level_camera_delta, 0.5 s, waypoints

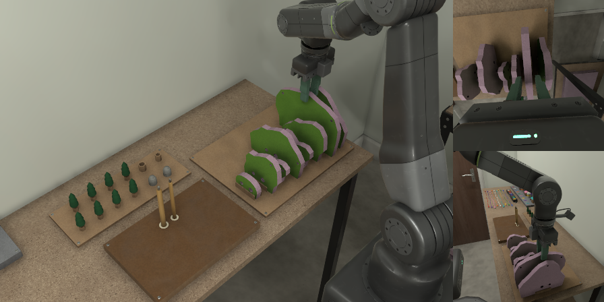R 207 819 1090, 0 100 -1, 72 0 69, 28. Base. Camera 972, 0 68 73, 100 1 0

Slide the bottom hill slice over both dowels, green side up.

R501511499501500500496 B500500500
